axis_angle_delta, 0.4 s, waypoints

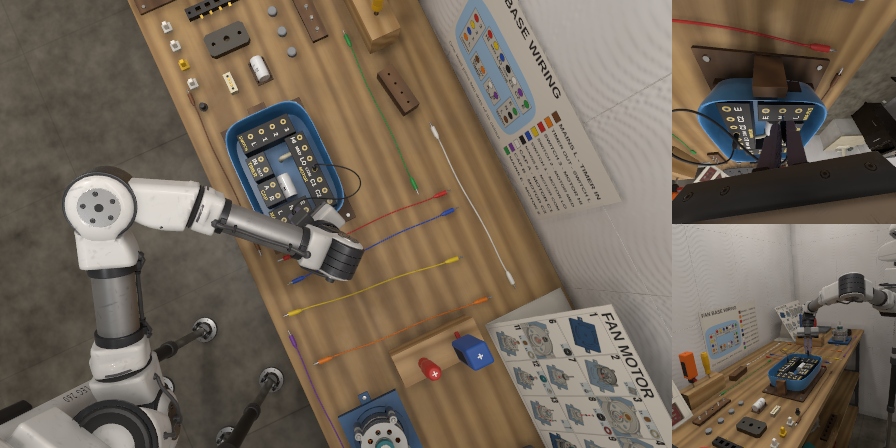R 662 14 961, 10 54 -84, -99 17 -1, 9. Base. Camera 621 -109 1943, 8 5 -100, 58 -82 0

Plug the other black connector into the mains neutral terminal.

position: 0.0 0.3 -1.2; gripper: 0.0
base: 0.0 0.0 0.0
